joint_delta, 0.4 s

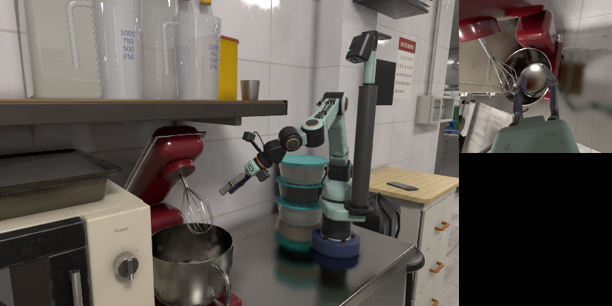R joints -66 32 -2 85 57 32 46, 360 324 306, 72 -15 -67, -37 -91 -20, 35. Camera 290 1055 526, 9 -98 -17, -100 -10 0

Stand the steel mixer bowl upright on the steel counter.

R499634468301578697513500
